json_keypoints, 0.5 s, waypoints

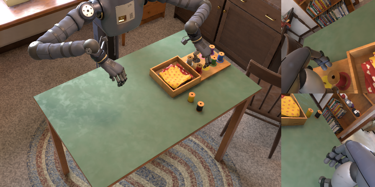R 472 -275 173, 7 5 -100, 81 57 9, 29, tips 15 25 124, 21 69 125, 4 69 125, -13 70 121, -27 72 110. L 541 237 84, 0 0 -100, -94 -34 0, 46, tips 15 -16 124, 23 -77 126, 7 -77 125, -10 -40 66, -22 -39 59. Base. Camera 1394 -838 1310, -52 40 -75, 57 82 4
{"right": {"points": [463.0, -280.7, 292.3, 451.9, -289.0, 170.5, 492.1, -260.6, 174.9], "thumb": [15.1, 24.6, 124.1], "index": [21.1, 69.0, 125.4], "middle": [3.8, 69.1, 124.9], "ring": [-12.8, 69.6, 121.3], "little": [-27.3, 72.0, 109.5]}, "left": {"points": [540.8, 237.3, 203.7, 509.8, 226.4, 83.7, 571.7, 248.5, 83.7], "thumb": [15.1, -16.5, 124.2], "index": [23.4, -77.5, 125.6], "middle": [6.6, -77.0, 125.3], "ring": [-10.1, -40.4, 65.6], "little": [-21.6, -39.2, 59.4]}, "base": [0.0, 0.0, 0.000]}

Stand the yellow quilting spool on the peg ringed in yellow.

{"right": {"points": [463.2, -280.5, 292.2, 452.1, -288.8, 170.5, 492.2, -260.5, 174.9], "thumb": [15.3, 24.5, 124.1], "index": [21.1, 69.5, 124.6], "little": [-27.3, 72.1, 109.5]}, "left": {"points": [550.8, 226.4, 225.1, 515.8, 218.4, 105.1, 585.5, 234.7, 105.0], "thumb": [15.1, -13.5, 124.2], "index": [23.4, -80.5, 125.6], "middle": [6.6, -80.0, 125.3], "ring": [-10.1, -40.4, 65.7], "little": [-20.8, -38.8, 59.5]}, "base": [0.2, 0.0, 0.000]}
